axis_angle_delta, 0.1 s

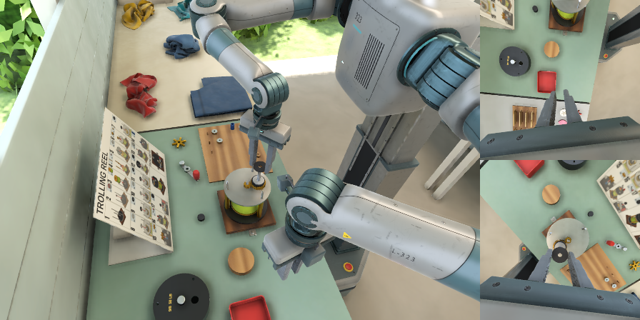R 414 100 219, 0 0 -100, 69 -73 0, 41. L 452 431 265, 0 0 -100, -97 -25 0, 19. Base. Camera 626 639 874, -18 -65 -74, -97 23 3

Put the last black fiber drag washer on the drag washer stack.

right position: 0.1 0.0 -0.5; gripper: 3.1
left position: 0.0 0.0 0.0; rotation: 1.00 -0.05 -0.08 0.1
base: 0.0 0.0 0.0
